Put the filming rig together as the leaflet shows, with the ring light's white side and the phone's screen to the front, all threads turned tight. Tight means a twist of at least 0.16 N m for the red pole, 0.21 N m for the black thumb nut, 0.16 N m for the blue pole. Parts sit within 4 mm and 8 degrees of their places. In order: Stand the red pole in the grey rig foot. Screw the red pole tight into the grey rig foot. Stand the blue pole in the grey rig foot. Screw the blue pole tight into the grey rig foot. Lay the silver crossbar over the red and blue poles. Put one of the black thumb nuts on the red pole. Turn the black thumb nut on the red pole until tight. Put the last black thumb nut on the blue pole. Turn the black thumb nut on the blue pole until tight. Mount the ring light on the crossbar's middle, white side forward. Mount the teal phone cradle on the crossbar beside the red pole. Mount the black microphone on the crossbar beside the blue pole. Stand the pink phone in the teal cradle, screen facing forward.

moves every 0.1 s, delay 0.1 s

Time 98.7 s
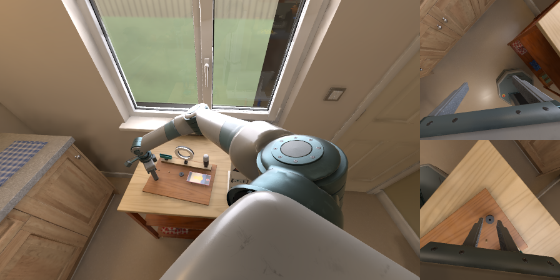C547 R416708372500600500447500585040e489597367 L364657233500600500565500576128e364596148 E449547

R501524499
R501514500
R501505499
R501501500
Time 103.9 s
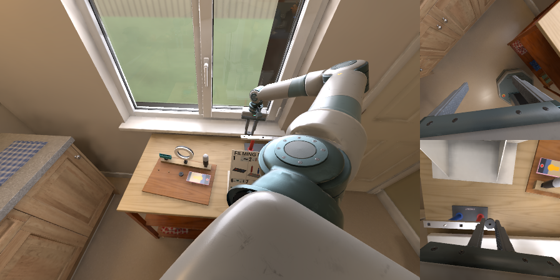C547 R564667422500600499401500517028e601554360 L363656233500600500565500576128e363596148 E449547

R535519522501493499500
R520520512
R509514505
hold
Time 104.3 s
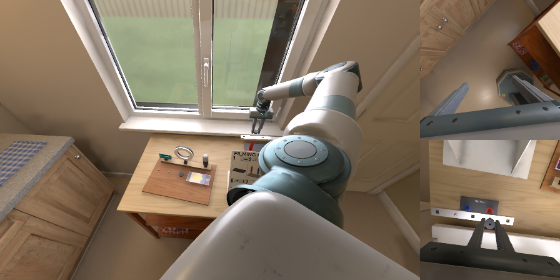C547 R573673427500600499401500511028e597556362 L363657233500600500564500576128e363596148 E449547

hold
hold
hold
hold
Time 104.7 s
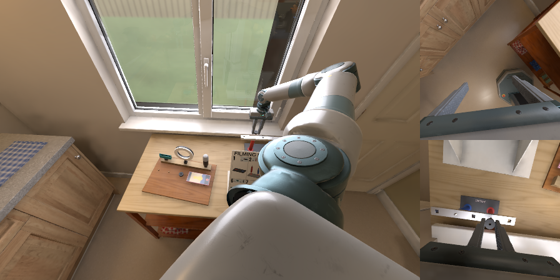C547 R573674428501600499401501510028e597556363 L363657233500600500564500576128e363596148 E449547

hold
hold
hold
R499498498
hold
R499498498
R499498498
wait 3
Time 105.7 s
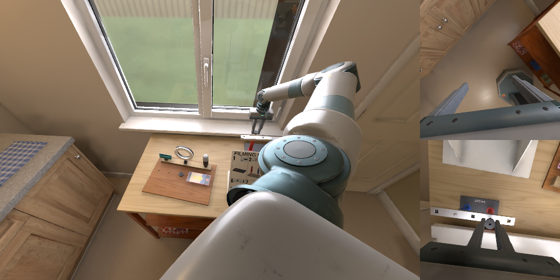C547 R573673427501600499401501510028e597556363 L363657233500600500565500576128e363596148 E449547

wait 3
R500503499500491501500
R501507499500483501500
R501511499501476501500
R500511499501475501500
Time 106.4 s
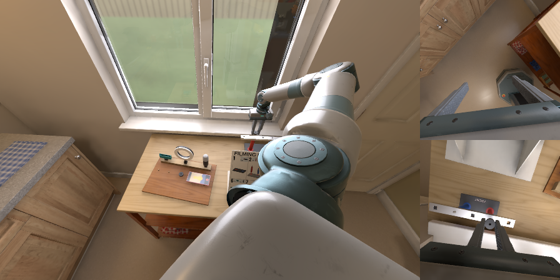C547 R573675427500600499400500496028e596557363 L363657233500600500564500576128e363596148 E449547

R500511499501481500500
R500510499
R500510498
R500510498500504500500
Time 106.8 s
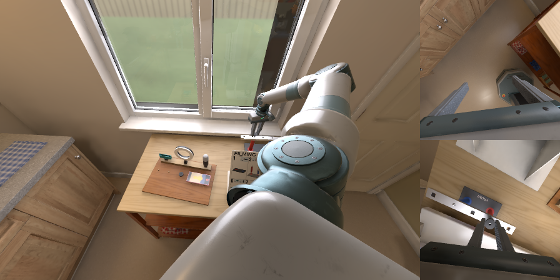C547 R573679427500600500402500479028e594558365 L363657233500600500565500576128e363596148 E449547

R500507498500524500500
R501503499500547500500
R501500499500564500500
R501500498500572500500
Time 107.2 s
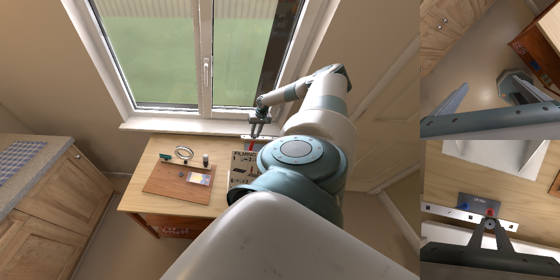C547 R573681428500600500402500520028e593559365 L363657233500600500565500576128e363596148 E449547

R501500498500574500500
R501500498500575500500
R501500498500575500500
R501500498500574500500
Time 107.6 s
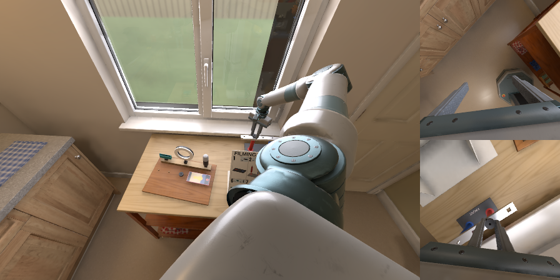C547 R573681428500600500450500586028e594559365 L363657233500600500565500576128e363596148 E449547

R501500498500574500500
R501500498500575500500
R501500498500575500500
R501500498500575500500
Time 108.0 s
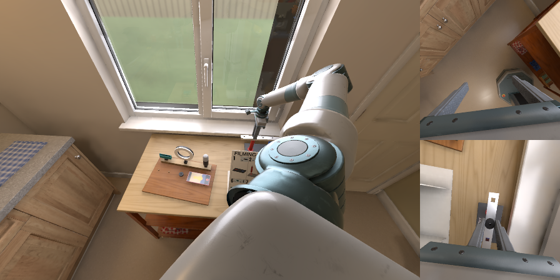C547 R573681427500600500531500595028e594559365 L363657233500600500565500576128e363596148 E449547

R501500498500575500500
R501500498500575500500
R501500498500575500500
R501500498500574500500
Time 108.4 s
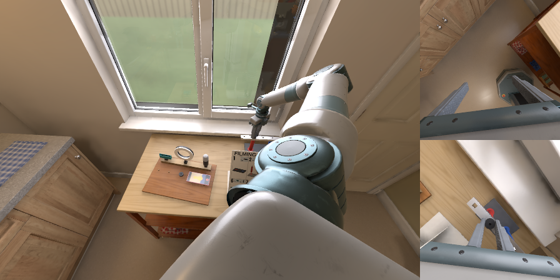C547 R573682427500600501592500539028e594559365 L363657233500600500565500576128e363596148 E449547

R501500498499574500500
R501500498499575500500
R500500498499575500500
R500500498500575500500
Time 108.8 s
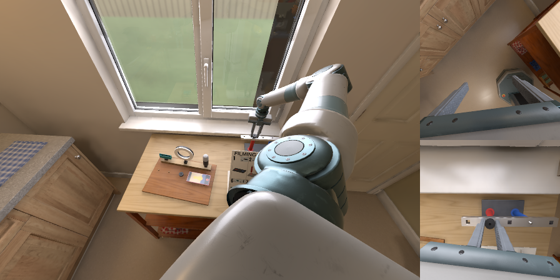C547 R573682427500600500590500457028e594559365 L363657233500600500565500576128e363596148 E449547

R500500498500575500500
R500500498500575500500
R501500498500575500500
R501500498500574500500
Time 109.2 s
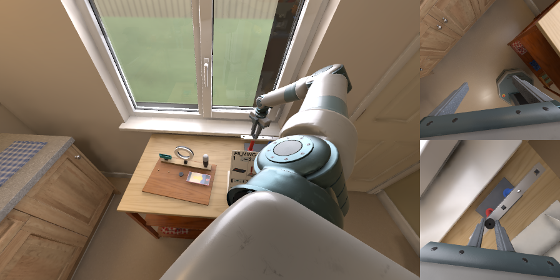C547 R573682427500600500527500404028e593559365 L363657233500600500564500576128e363596148 E449547

R501500498500574500500e496499503
R500500498500574500500
R500500498500575500500
R500500498500560500500
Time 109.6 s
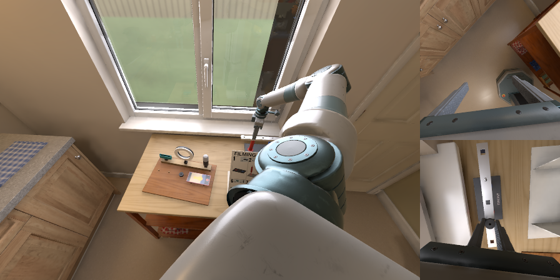C547 R573682427500600500447500415028e593560366 L363657233500600500564500576128e363596148 E449547

R500500498500536501500
hold
hold
hold
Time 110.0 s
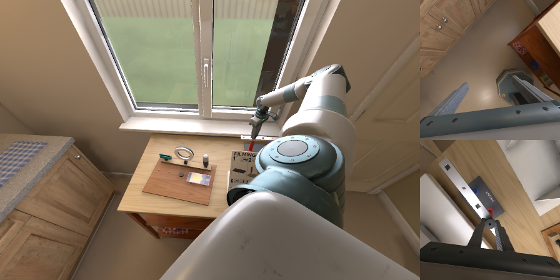C547 R573682428500600500423500436028e593560366 L363657233500600500564500576128e363596148 E449547

hold
R500497498500499500510 L501497499
R500497498500494500509
R500497498500474500500
R500497498500452501500 L500499498
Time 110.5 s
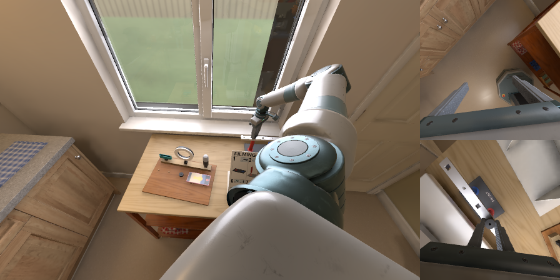C547 R573682427500600500428500431028e593559365 L363657233500600500565500576128e363596148 E449547

R500497498500435500500
R500497498500429500500
R501498498500427500500
R501499499500426500500
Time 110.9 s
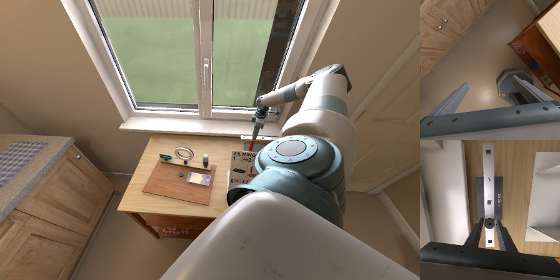C547 R573682427500600500495500400037e593559365 L363657233500600500564500576128e363596148 E449547

R501499499500426500500
R500499498500426500500
R500498498500426500500
R501498498500426500500
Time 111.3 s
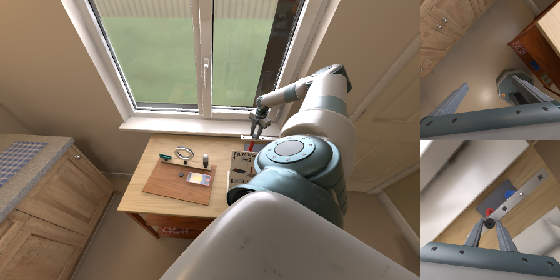C547 R573682427500600500571500430037e593559365 L363657233500600500564500576128e363596148 E449547

R501498499500426500500
R500498499500426500500
R500499499500426500500
R500499499500426500500
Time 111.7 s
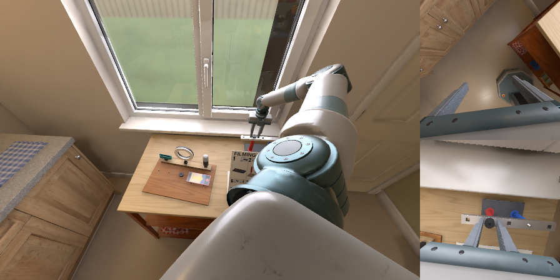C547 R573682427500600500600500506037e594559365 L363657233500600500564500576128e363596148 E449547

R500498499500426500500
R500498499500427500500
R500498499501427500500
R500499499501426500500
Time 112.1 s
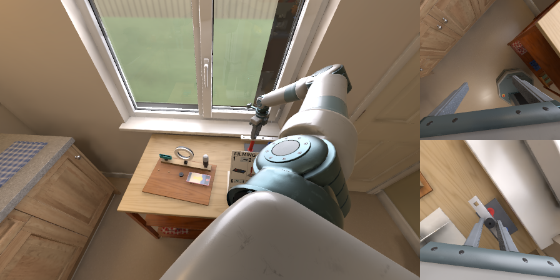C547 R573682427500600500562500578037e593559365 L363657233500600500565500576128e363596148 E449547

R500499498501426500500
R500499498500426500500
R500498499500426500500
R501498499500426500500
